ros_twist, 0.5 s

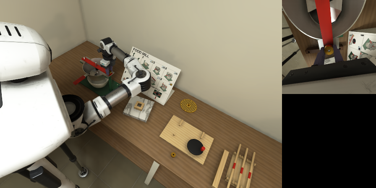R 566 396 987, 0 0 -100, 86 51 0, 27. Base. Camera 267 -420 1786, 38 52 -77, 86 -51 8

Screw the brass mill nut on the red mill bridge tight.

twist: {linear: {x: 0.000, y: 0.000, z: 0.000}, angular: {x: 0.00, y: 0.00, z: -0.01}}
gripper: {position: 0.042}
cmd_vel: {linear: {x: 0.000, y: 0.000}, angular: {z: 0.000}}
